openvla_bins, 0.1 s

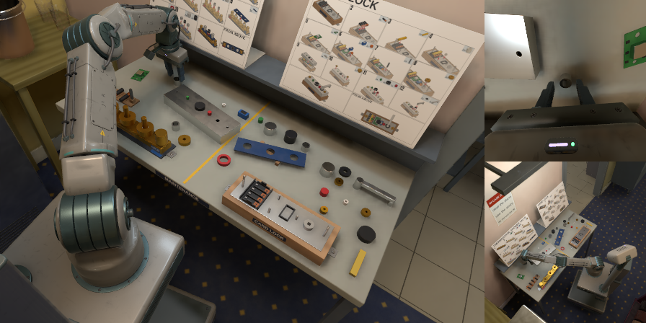R -242 -316 1187, 0 55 84, -83 -47 30, 43. Base. Camera 745, 11 -66 -75

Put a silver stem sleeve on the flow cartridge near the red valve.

128 130 132 128 128 128 100 128 128 128
